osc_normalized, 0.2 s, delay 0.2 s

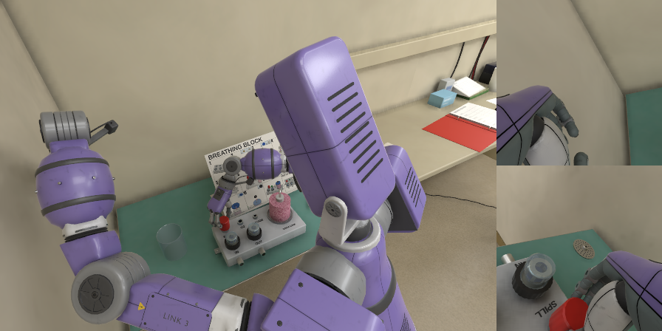R 482 -144 106, 0 0 -100, 9 100 0, 35, tips 15 20 124, 24 71 126, 6 70 125, -11 43 55. L 599 176 484, 0 0 -100, -100 1 0, 12, tips 17 -28 106, 17 -66 108, 6 -43 74, -10 -41 66. Base. Camera -41 357 910, 48 -63 -61, -82 -56 -7

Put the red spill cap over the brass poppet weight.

[0.000, 0.000, 0.000, 0.000, 0.000, 0.000, 0.58, 0.000, 0.000, 0.000, 0.000, 0.000, 0.000, 0.000, 0.000, 0.000, 0.000, 0.000, 0.000, 0.000, 0.000, 0.000, 0.000, 0.000, 0.000, 0.74, 0.000, 0.000, 0.000, 0.000, 0.000, 0.000, 0.000, 0.000, 0.000, 0.000, 0.000, 0.000, 0.000, 0.000, 0.000]
